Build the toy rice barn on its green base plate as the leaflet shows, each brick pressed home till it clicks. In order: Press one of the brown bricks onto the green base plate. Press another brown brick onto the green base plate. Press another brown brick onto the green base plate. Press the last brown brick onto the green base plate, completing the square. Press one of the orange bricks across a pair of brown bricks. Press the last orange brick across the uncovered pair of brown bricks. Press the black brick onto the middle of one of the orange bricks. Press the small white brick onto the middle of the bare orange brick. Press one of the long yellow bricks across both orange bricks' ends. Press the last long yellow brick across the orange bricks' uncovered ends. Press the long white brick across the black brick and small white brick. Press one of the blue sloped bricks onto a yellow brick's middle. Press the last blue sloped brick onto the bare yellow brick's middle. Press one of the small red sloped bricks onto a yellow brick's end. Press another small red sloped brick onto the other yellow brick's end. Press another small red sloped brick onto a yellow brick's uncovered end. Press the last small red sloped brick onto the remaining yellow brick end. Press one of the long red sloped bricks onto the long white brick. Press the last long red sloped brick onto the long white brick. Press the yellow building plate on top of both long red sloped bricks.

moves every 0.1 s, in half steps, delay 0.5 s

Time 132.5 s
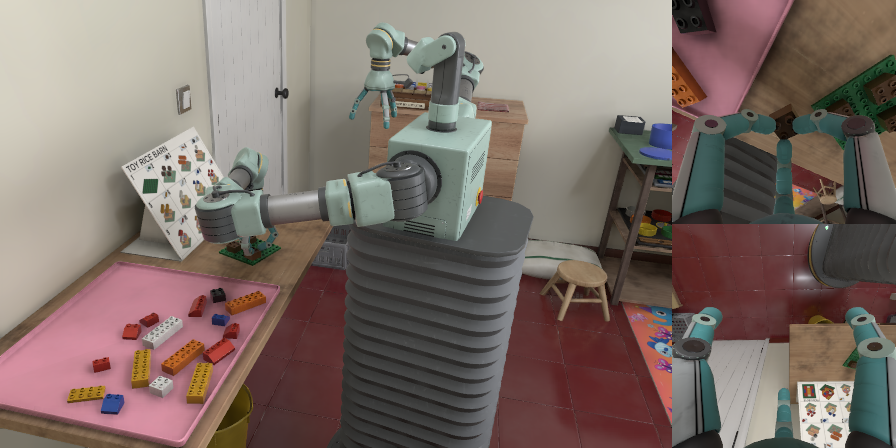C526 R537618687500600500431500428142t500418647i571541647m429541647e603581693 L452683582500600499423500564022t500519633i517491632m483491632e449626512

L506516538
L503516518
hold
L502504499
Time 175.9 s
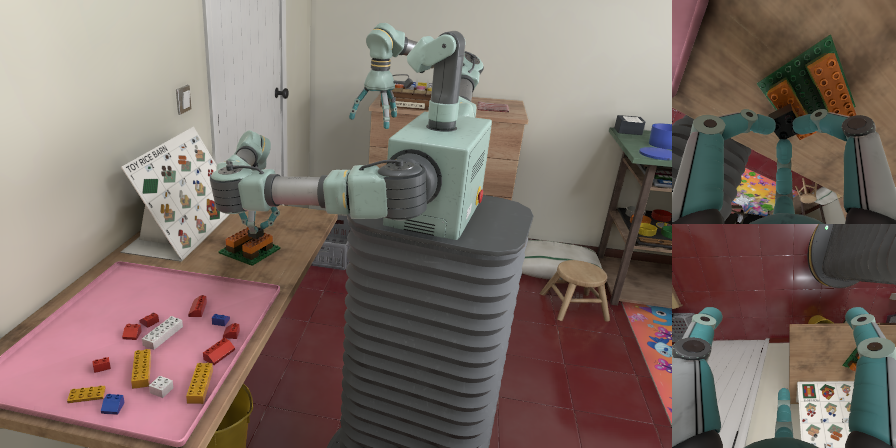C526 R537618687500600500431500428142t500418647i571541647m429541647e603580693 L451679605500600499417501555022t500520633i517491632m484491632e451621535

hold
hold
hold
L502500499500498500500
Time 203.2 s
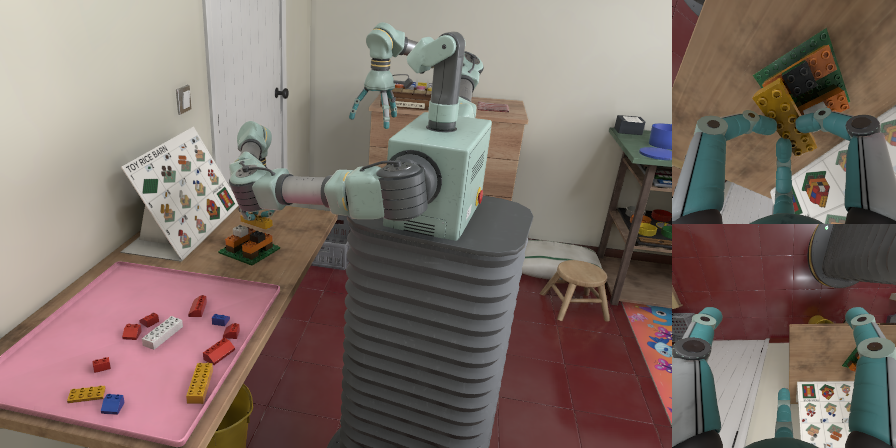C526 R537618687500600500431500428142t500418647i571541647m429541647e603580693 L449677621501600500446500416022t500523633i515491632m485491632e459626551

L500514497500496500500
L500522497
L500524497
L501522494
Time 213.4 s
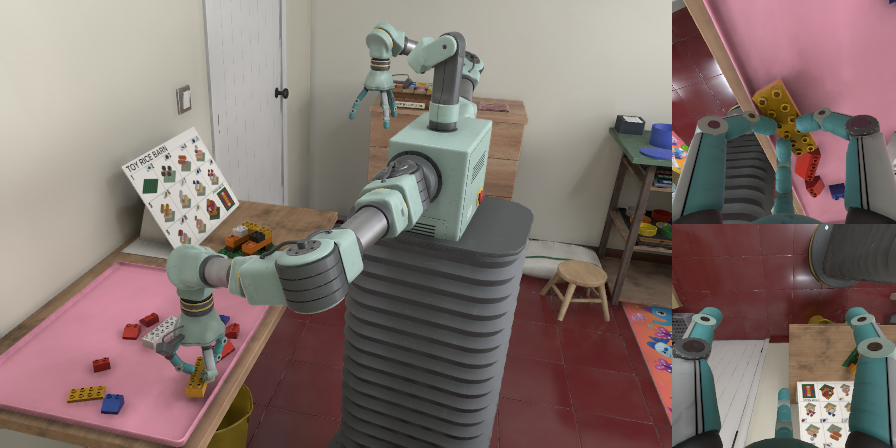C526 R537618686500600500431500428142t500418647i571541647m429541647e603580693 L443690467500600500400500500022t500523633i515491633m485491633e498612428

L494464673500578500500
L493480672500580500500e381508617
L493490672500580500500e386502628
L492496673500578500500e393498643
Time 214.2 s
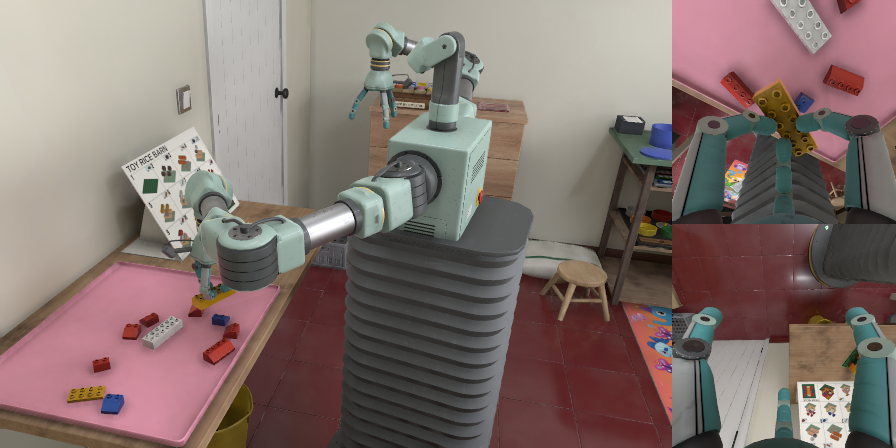C526 R536618686500600500431500428142t500418647i571541647m429541647e603580693 L441673515500600500427500568022t500523633i515491633m485491633e472615448

L493498672501578502500
L493498672501578502500
L494496669501576502500
L493498662503574500500
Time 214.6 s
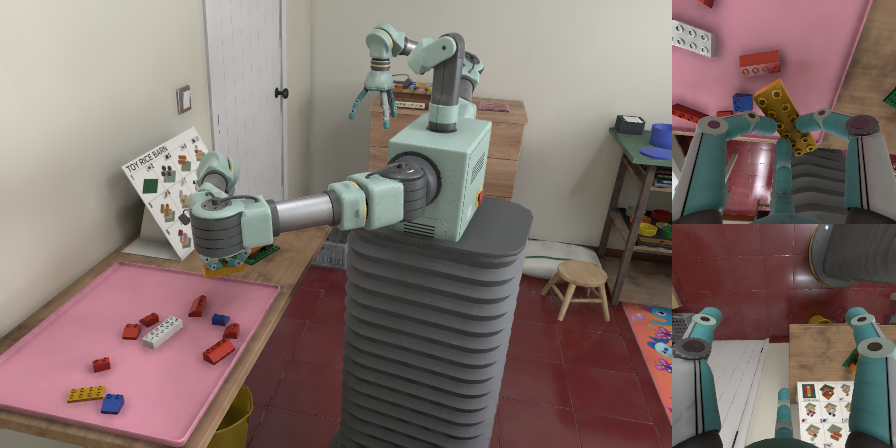C526 R536618687500600500431500428142t500418647i571541647m429541647e603581693 L440673545500600499465501594022t500523633i515491633m485491633e455615473

L494500643503566500500
L495506618503556500500
L498512582501540502500
L498516547501524502500
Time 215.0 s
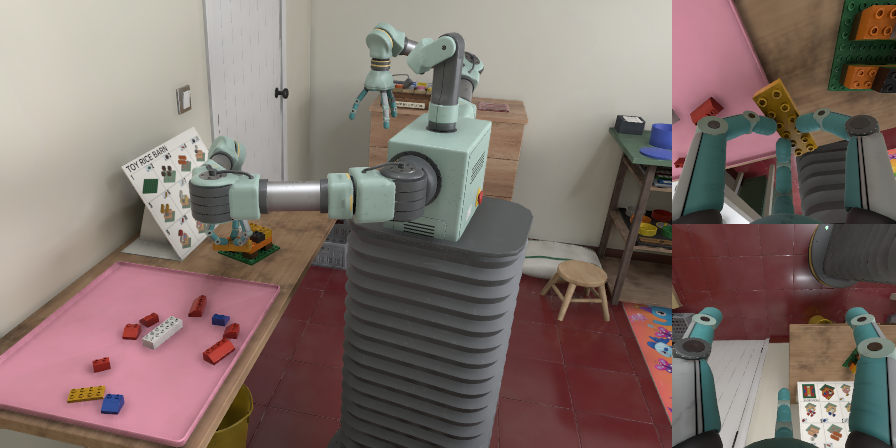C526 R537618687500600500431500428142t500418647i571541647m429541647e603581693 L439673571500600499505501600022t500523633i515491633m485491633e448612502

L500514520501512502500
L499510506
hold
hold
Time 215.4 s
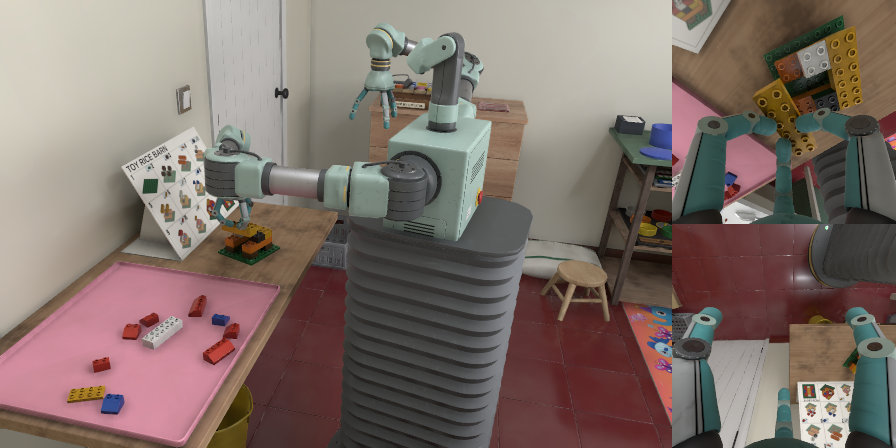C526 R537618687500600500431500428142t500418647i571541647m429541647e603581693 L439674600500600500547500588022t500523633i515491633m485491633e449610528

hold
L503498498
hold
L502498496
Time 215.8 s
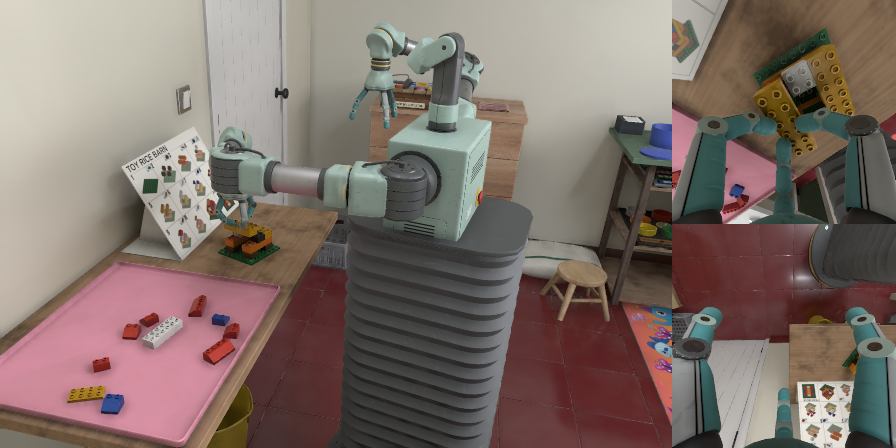C526 R537618687500600500431500428142t500418647i571541647m429541647e603580693 L438677604500600500554500584022t500523633i515491633m485491633e451611535

hold
hold
L501498494
L500498493
hold
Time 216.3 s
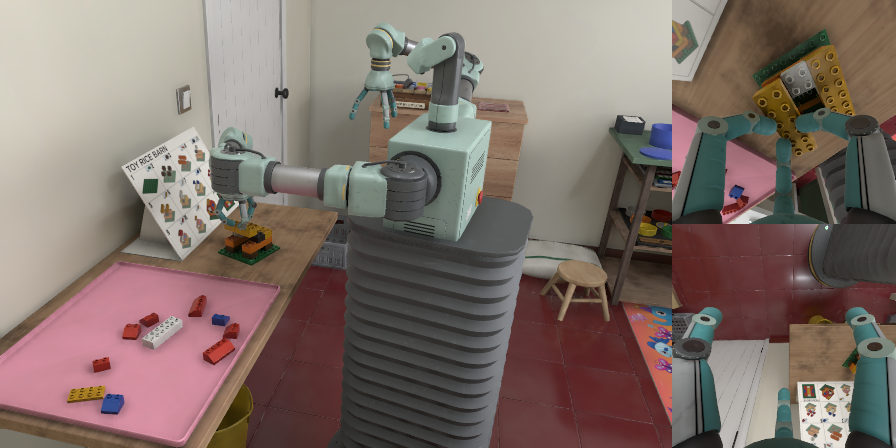C526 R537618687500600500431500428142t500418647i571541647m429541647e603581693 L438677604500600500554500584022t500523633i515491633m485491633e451611535

hold
hold
hold
hold
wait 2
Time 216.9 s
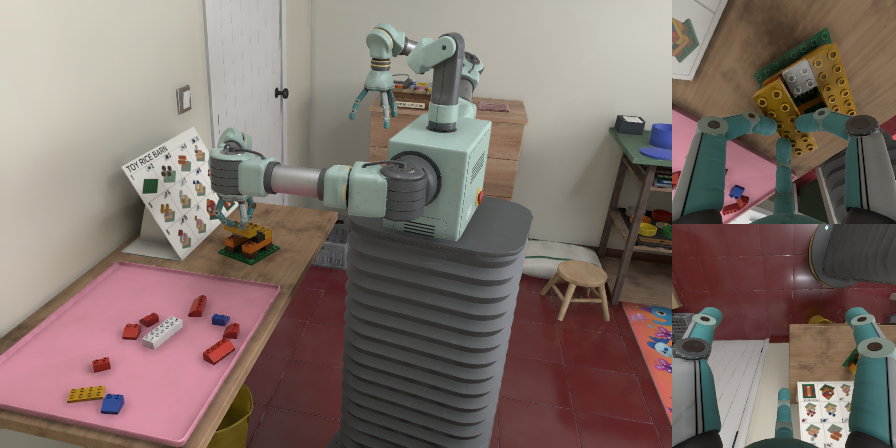C526 R537618687500600500431500428142t500418647i571541647m429541647e603581693 L438677604500600500554500584022t500523633i515491633m485491633e450611534

L503500498
L503506498
L504512499
L503518500
L503522500
L503520500
L503518498
L503512498
L503508498
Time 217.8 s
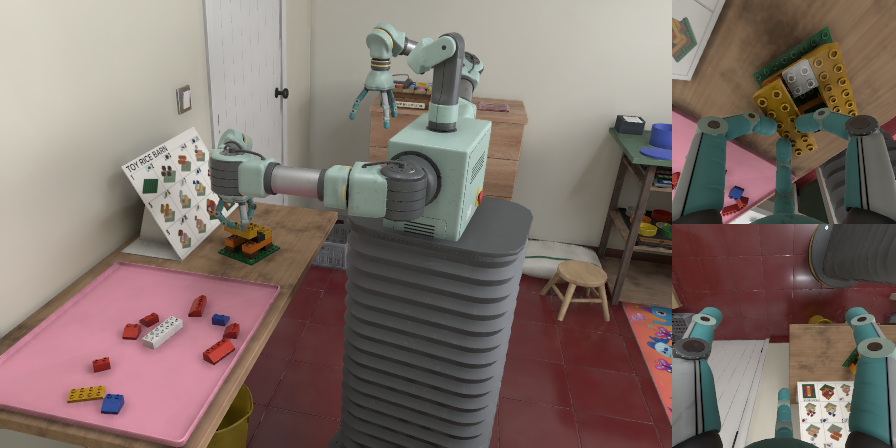C526 R537618687500600500431500428142t500418647i571541647m429541647e603581693 L438678604500600500554500584022t500523633i515491633m485491633e450612534

L502506499
L500504497
hold
L502500496
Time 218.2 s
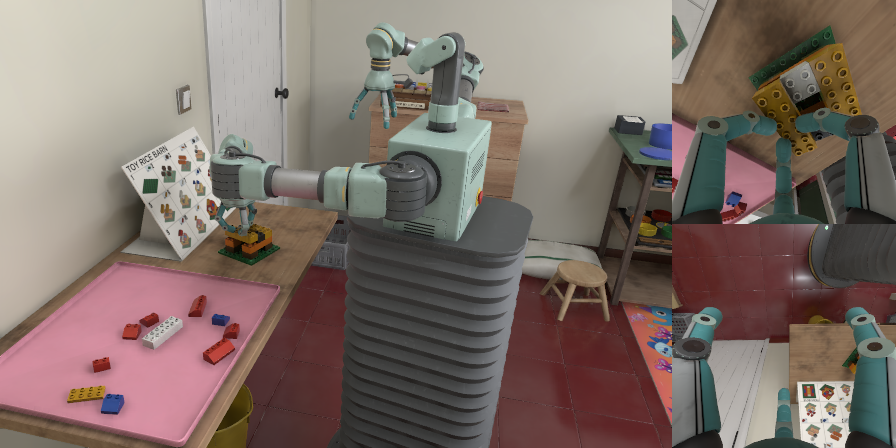C526 R537618687500600500431500428142t500418647i571541647m429541647e603581693 L438682604500600500554500584022t500523633i515491633m485491633e451615535

hold
hold
hold
L502504496t500492495i490506493m510506493
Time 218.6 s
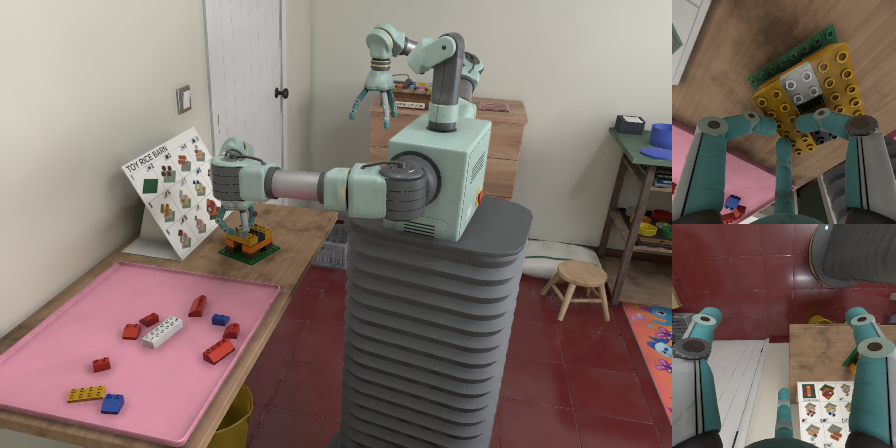C526 R537618687500600500431500428142t500418647i571541647m429541647e603581693 L439683604500600500554500584022t500523633i515491633m485491633e451616535

L502510496t500490494i488508491m513508491
L502516496
L502524496
L502528496
L500532497
L500532497
L502532496
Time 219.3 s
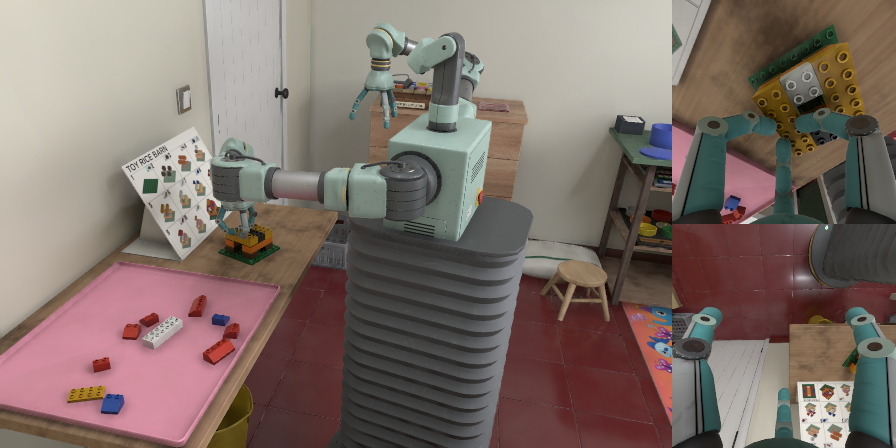C526 R537618687500600500431500428142t500418647i571541647m429541647e603581693 L439684604499600500554500584022t500523633i515491633m485491633e451616535

L502532496
hold
hold
L502518496
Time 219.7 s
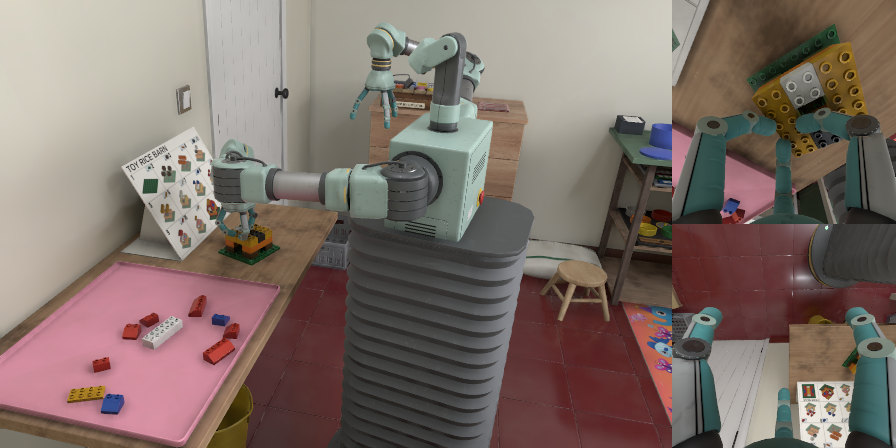C526 R537618686500600500431500428142t500418647i571541647m429541647e603580693 L439685604499600501553500585022t500523632i515490632m485491632e451617535

L502506496t500492497i490507495m510507495
L502500496t500497499i496502498m504502498
L502494496t500501500i501500500m499500500
L502492496t500502500i502499500m498499500
L502490496t500500499i500500499m500500499
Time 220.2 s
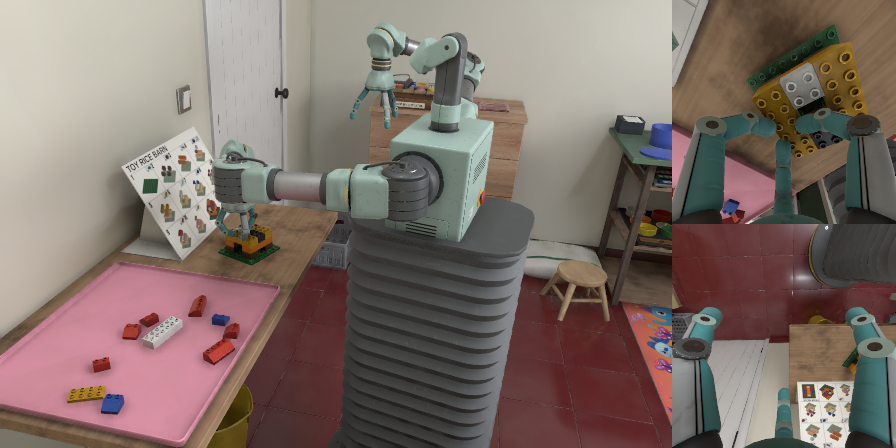C526 R537618686500600500431500428142t500418647i571541647m429541647e603580693 L439685604499600501554500584023t500523631i515490631m485490631e451617535

L502484496t500501500i502499500m498499500
L502480493500498500500i505498501m495498501
L499476486500492500500t500502501
L494476469500484500500t500501501m496498501
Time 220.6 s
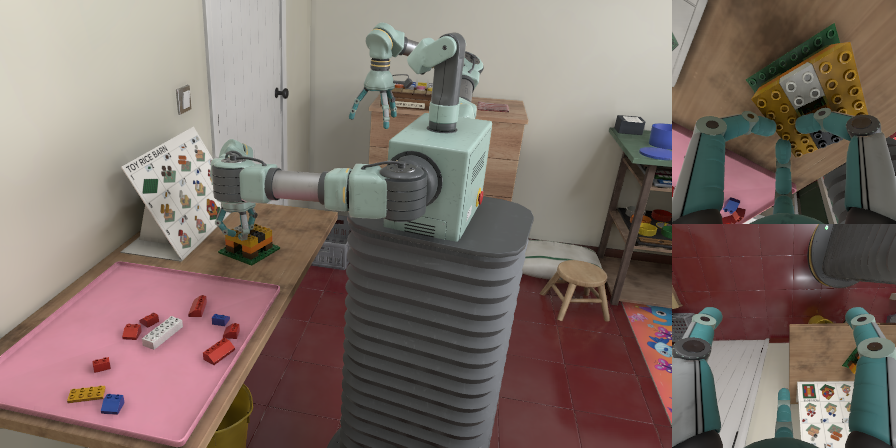C526 R536618687500600500431500428142t500418647i571541647m429541647e603580693 L438685604500600500554500584023t500523632i515490632m485490631e451616535

L487482437500470500500
L478490403500454500500i502499500
L471496371500440500500m499499500
L468498353500430500500
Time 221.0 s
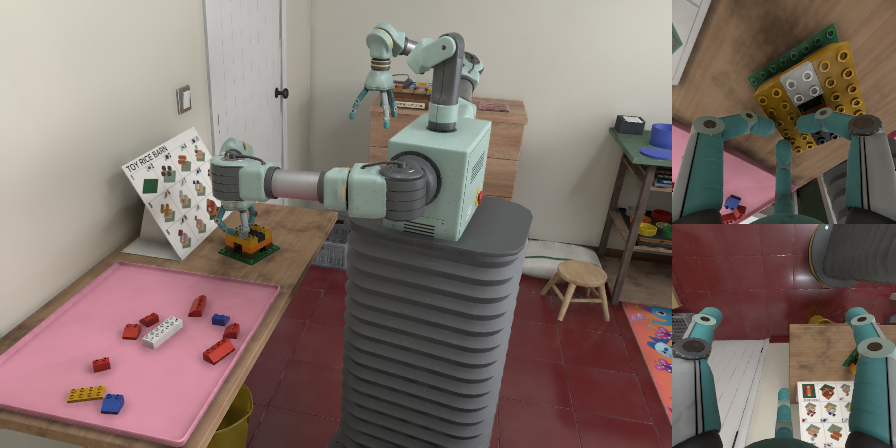C526 R537618687500600500431500428142t500418647i571541647m429541647e603581693 L439683604500600500553500585026t500524631i517489631m483490631e451615535

L466498344500426500500
L467496342500424500500e510514361
L467496342500424500500
L467498342500424500500
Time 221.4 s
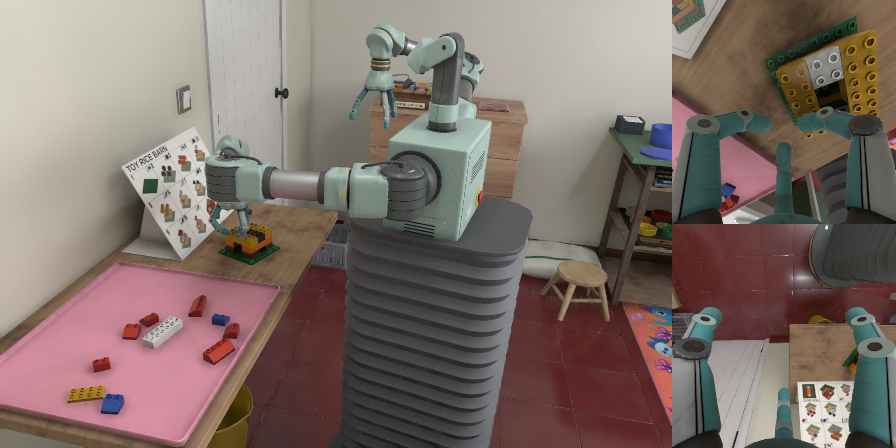C526 R537618687500600500431500428142t500418647i571541647m429541647e603581693 L436680596499600500540500592032t500525632i521488632m479488632e449613526

L465498343500424500500
L465498343500424500500
L465498343500424500500
L467500342499424498500
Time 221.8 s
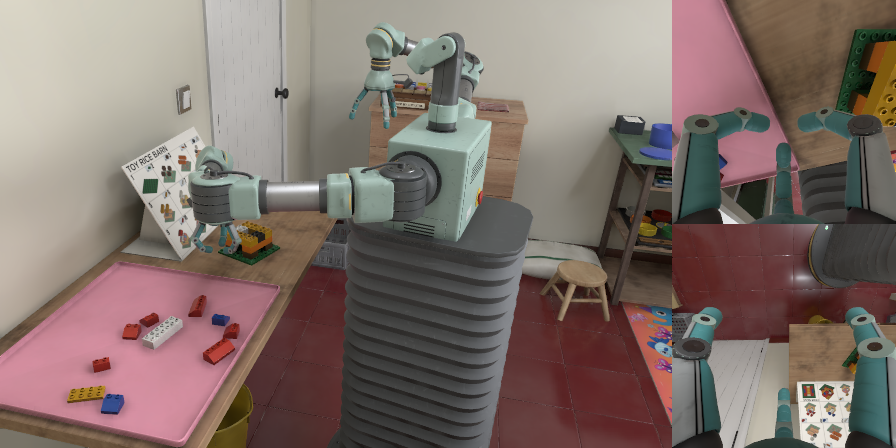C526 R537618686500600500431500428142t500418647i571541647m429541647e603581693 L430680571499600500499500600034t500525632i522487632m479487632e448615502

L466504347499426498500
L469510358500430500500
L473522380498442501500
L481528403498454501500
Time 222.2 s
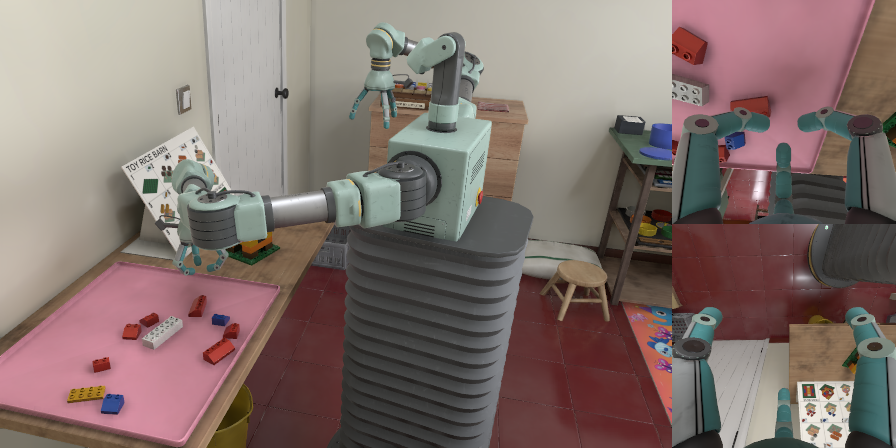C526 R537618687500600500431500428142t500418647i571541647m429541647e603581693 L423680544499600500455500589034t500525632i522487632m479487632e453616480

L487528437498470501500
L493524465500482500500
L499516486
hold
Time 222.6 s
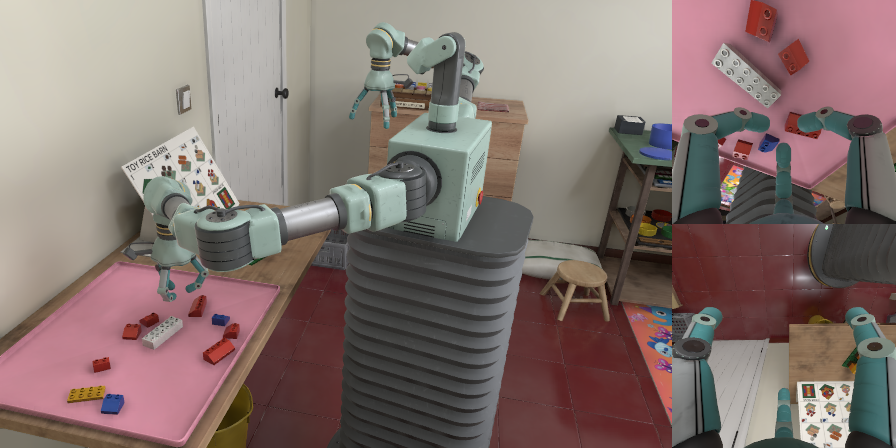C526 R537618686500600500431500428142t500418647i571541647m429541647e603581693 L417681518500600500421500562034t500525632i522487632m479487632e460617463

L502502499
hold
hold
hold
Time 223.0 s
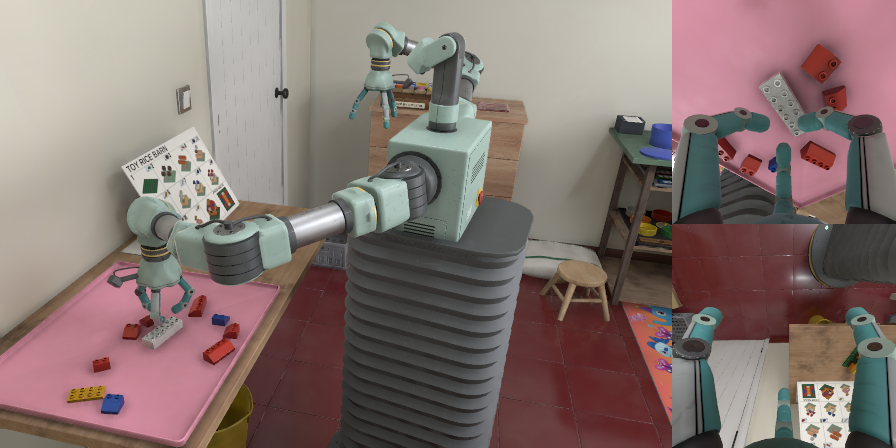C526 R537618686500600500431500428142t500418647i571541647m429541647e603581693 L413686505500600500410500543034t500525632i522487632m479487632e464619457

hold
L503498500
L502498503
L504498505
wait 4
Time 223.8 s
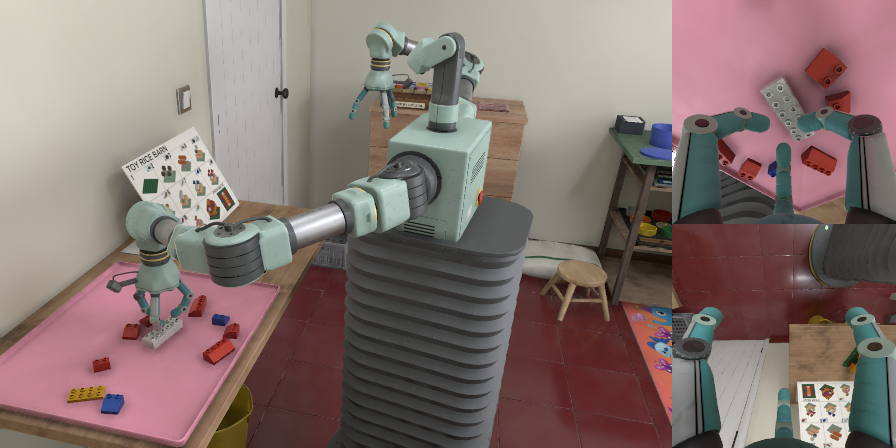C526 R537618686500600500431500428142t500418647i571541647m429541647e603581693 L413687505500600500409500542034t500525632i522487632m479487632e465620457

hold
hold
hold
L502504499
L502514499
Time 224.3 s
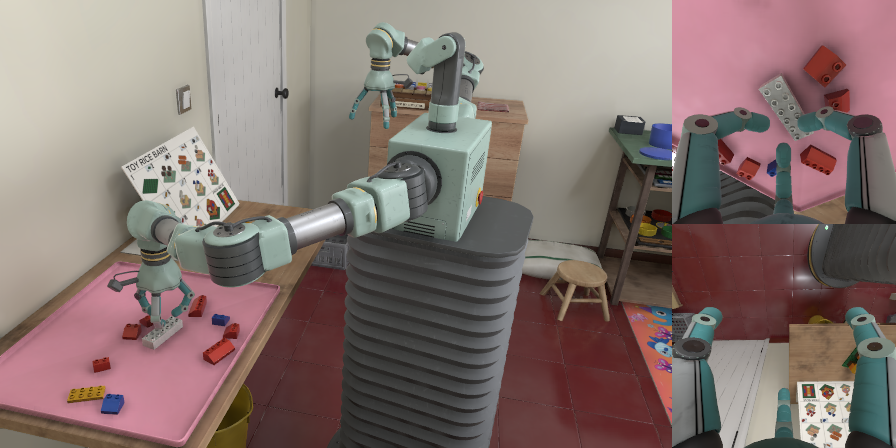C526 R537618686500600500431500428142t500418647i571541647m429541647e603581693 L413687505500600500409500542034t500525632i522487632m479487632e464620457

L502526499
L502534499
L502532499
L502522499
L502512499t500495500i496502500m504503500
hold
Lt500495500i496502500
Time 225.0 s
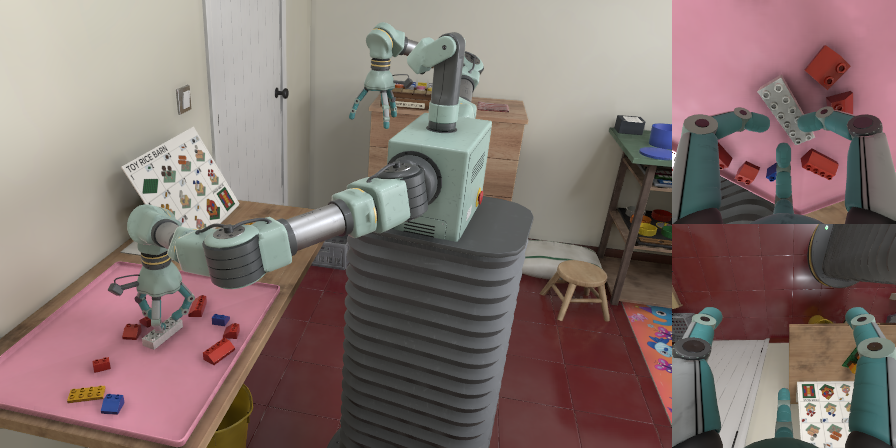C526 R537618686500600500431500428142t500418647i571541647m429541647e603581693 L413690505500600500409500542034t500525632i522487632m479487632e464621458

Lt500501500i496503501m504503501
Lm504503500
Li496503500
Li496503500m504503500
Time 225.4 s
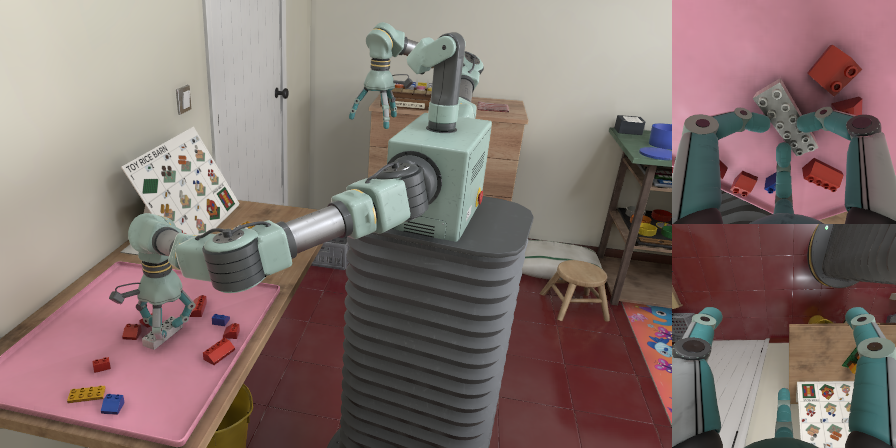C526 R537618686500600500431500428142t500418647i571541647m429541647e603581693 L413695505500600500409500542031t500523633i521488632m480488632e464623458

Li496503500m499500500
Lt500497499i498502498m502501498
L500500500t500495498i496503497m505502497
Li496502496
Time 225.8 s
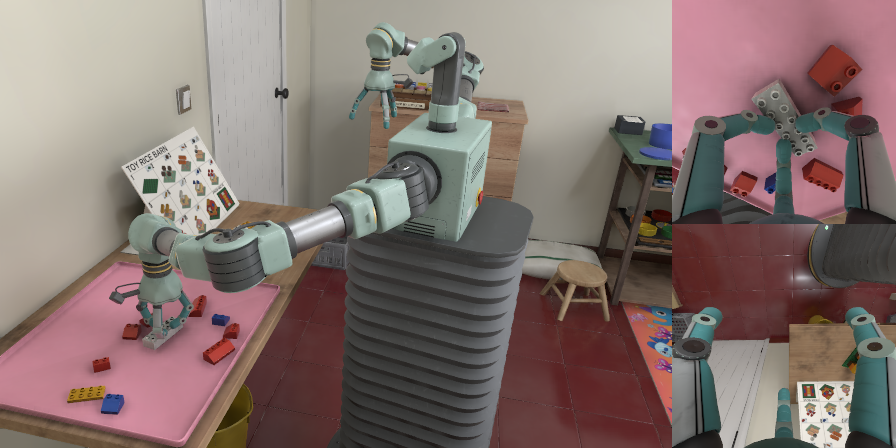C526 R537618686500600500431500428142t500418647i571541647m429541647e603581693 L413695505500600500409500542024t500523633i516490633m484491633e464623458

Li495503496m505503497
Lt500495498i494504496m506504497
Lt500494497i493504496m507504496
Li493505495m508505495
hold
L503494500
L501486502500502500500
L505472514500508500500
L510456530500516500500
L518440562500528500500
L527432598500544500500t500493496i492505495
L536428629500558500500
